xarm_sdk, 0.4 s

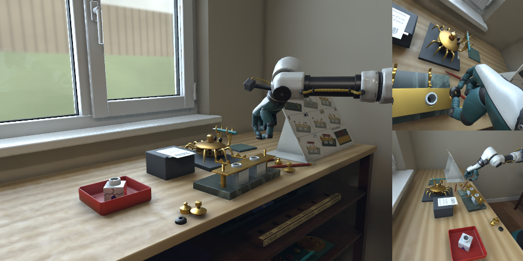R 427 -673 121, 0 0 -100, 55 -84 0, 10, tips 18 29 107, 18 64 108, 6 44 68, -10 41 60, -22 40 55. Base. Camera 340 273 317, 30 -94 -18, -95 -30 -2
arm.set_servo_cartesian([426.6, -672.7, 120.7, -179.8, 0.0, 33.3])
arm.set_gripper_position(89)
arm.move_thumb(17.5, 28.5, 106.7)
arm.move_index(17.6, 63.7, 107.9)
arm.move_middle(6.1, 43.5, 67.6)
arm.move_ring(-10.3, 41.0, 60.1)
arm.move_little(-21.6, 40.3, 54.6)
base.move(0.0, 0.0, 0.0)

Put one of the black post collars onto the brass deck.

arm.set_servo_cartesian([416.4, -693.4, 94.1, -180.1, 0.0, 34.2])
arm.set_gripper_position(58)
arm.move_thumb(17.5, 30.5, 105.7)
arm.move_index(18.6, 59.7, 105.9)
arm.move_middle(6.1, 44.6, 65.6)
arm.move_ring(-10.3, 42.0, 58.1)
arm.move_little(-21.7, 41.3, 52.4)
base.move(0.1, 0.1, 0.0)
